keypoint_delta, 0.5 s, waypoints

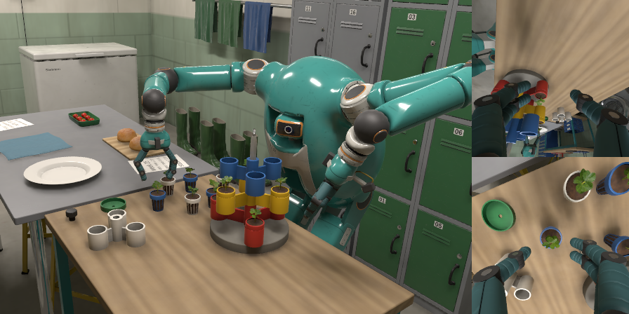R -228 556 1304, 1 100 0, 94 -1 35, 61, tips 0 -39 145, 12 39 147, -12 39 147. L 203 474 960, -38 90 21, -48 0 -88, 61, tips 0 40 146, 12 -39 147, -12 -39 147. Base. Camera 675, 1 35 94, 100 -3 0

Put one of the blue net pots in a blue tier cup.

R501558499504500502494501499t500503500i500498500m500498500 L500500500497500496502500504t500501500i500500500m500499500 B500500500
